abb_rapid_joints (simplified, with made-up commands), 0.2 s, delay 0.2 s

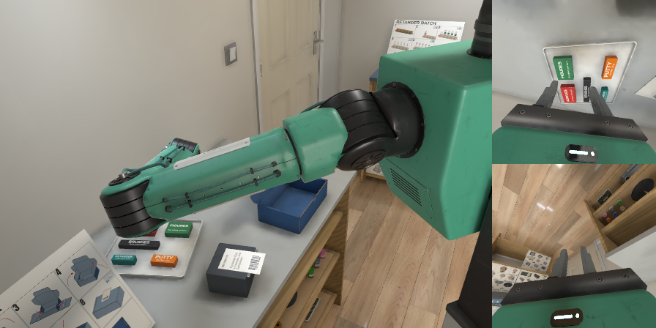R joints 36 68 -71 130 33 -69 68, 436 -301 939, 38 0 -92, -1 100 0, 26. L joints 32 76 -50 102 57 -71 79, 515 553 957, 18 22 -96, -77 64 0, 64. Torso joints 787. Base. Camera -440 587 1649, 83 -23 -52, -31 -95 -7
T_ROB_R: MoveAbsJ [36.3,68.2,-71.2,130.4,33.4,-68.9,68.3], v10, fine, tool0;
T_ROB_R: g_MoveTo 26.0;
T_ROB_L: MoveAbsJ [31.5,75.8,-50.4,102.3,57.1,-71.3,78.9], v10, fine, tool0;
T_ROB_L: g_MoveTo 63.7;
Set_torso [787.1];
Set_base [0.0,0.0,0.0];

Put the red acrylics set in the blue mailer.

T_ROB_R: MoveAbsJ [36.3,68.2,-71.3,130.5,33.3,-68.9,68.3], v10, fine, tool0;
T_ROB_L: MoveAbsJ [38.4,63.5,-48.7,78.5,54.7,-74.6,76.5], v500, fine, tool0;
T_ROB_L: g_MoveTo 69.7;
Set_base [0.0,0.1,0.0];
